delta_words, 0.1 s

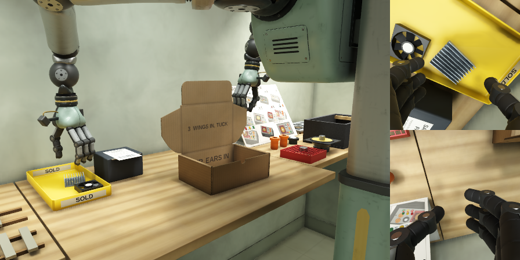R 204 129 1163, -13 99 -9, -79 -15 -59, 27, tips 0 -24 145, 23 21 146, 0 21 146, -23 22 147. L -366 233 834, -1 100 1, -91 -1 42, 80, tips 0 50 145, 23 -48 147, 0 -48 147, -23 -48 147. Base. Camera 321, 0 19 98, 100 0 0

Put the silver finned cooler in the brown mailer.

R down 1 open 1t500500500i500500500m500500500r500500500 L left 4 down 1 near 2 cw 21 open 1t500500500i500500500m500499500r500500500
